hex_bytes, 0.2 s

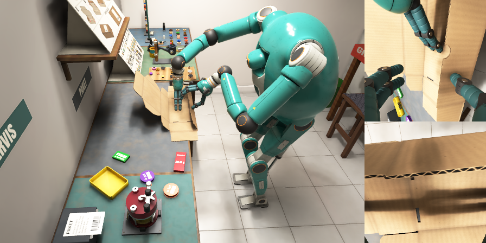R -23 840 1214, -1 100 -1, 2 -1 -100, 126, tips 0 -102 125, 12 101 129, -12 101 129. L 31 753 1082, -75 65 -8, 65 76 5, 75, tips 0 50 145, 12 -43 146, -12 -42 146. Base. Camera 838, 0 63 77, 100 0 0

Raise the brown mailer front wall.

8008008008008008000008008008008008008008008008007FD7E38688008008008438007EA800800800800800800800800800800
